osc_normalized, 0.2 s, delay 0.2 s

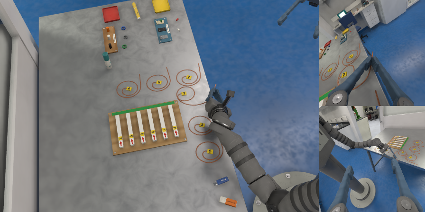R 349 -306 286, 17 89 -43, 98 -21 -6, 124. L 586 -96 19, 39 -81 -44, -83 -10 -56, 0. Camera 339 752 1326, 28 -45 -85, -91 -42 -8

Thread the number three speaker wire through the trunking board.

[0.000, 0.001, 0.000, 0.000, 0.000, 0.000, -1.00, 0.030, 0.020, 0.093, -0.025, 0.194, 0.002, 1.00]
